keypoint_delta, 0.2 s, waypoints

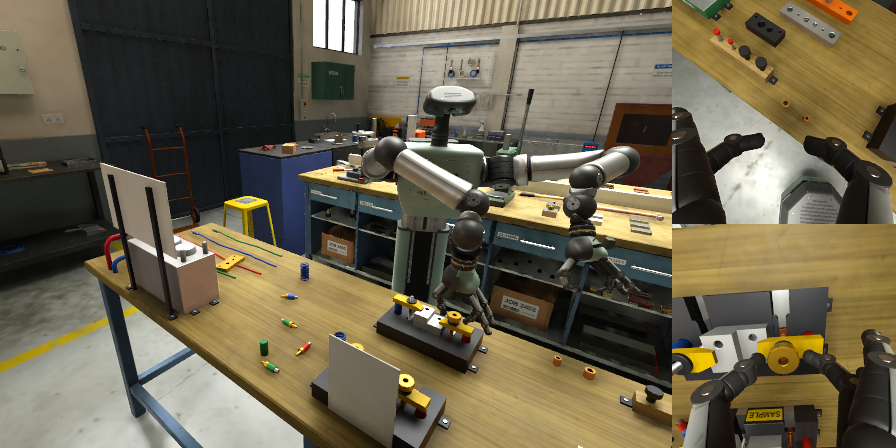R 331 548 786, 0 100 0, 80 0 -59, 43, tips 0 -31 144, 23 89 139, 0 30 147, -23 91 138. L 663 467 773, -4 82 -56, -100 0 8, 39, tips 0 30 129, 23 -101 131, 0 -28 131, -23 -103 129. Base. Camera 655, 1 35 94, 100 -2 0

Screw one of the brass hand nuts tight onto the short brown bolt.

R501500500483500475515500525t500499500i500512491m500500500r500511492 L500500500495499501504499500t500501500i500497497m500500500r500500500 B500500500
